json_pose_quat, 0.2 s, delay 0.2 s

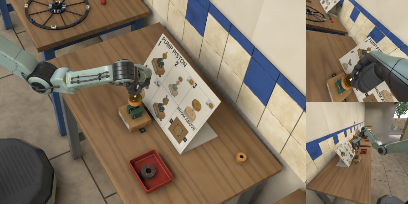R 608 -410 201, 0 0 -100, 87 49 0, 13, tips 20 38 148, 31 70 150, 8 71 149, -13 52 68. Base. Camera 34 -1309 1469, 37 50 -78, 84 -54 5
{"arm": {"position": [0.608, -0.410, 0.201], "rotation": [0.002, -0.505, -0.863, -0.001], "gripper": 0.013, "thumb": [0.020, 0.038, 0.148], "index": [0.031, 0.070, 0.150], "middle": [0.008, 0.071, 0.149], "ring": [-0.013, 0.052, 0.068]}, "base": [0.000, 0.000, 0.000]}

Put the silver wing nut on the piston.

{"arm": {"position": [0.610, -0.407, 0.195], "rotation": [0.000, -0.505, -0.863, 0.001], "gripper": 0.000, "thumb": [0.021, 0.050, 0.145], "index": [0.030, 0.064, 0.148], "middle": [0.008, 0.066, 0.147]}}
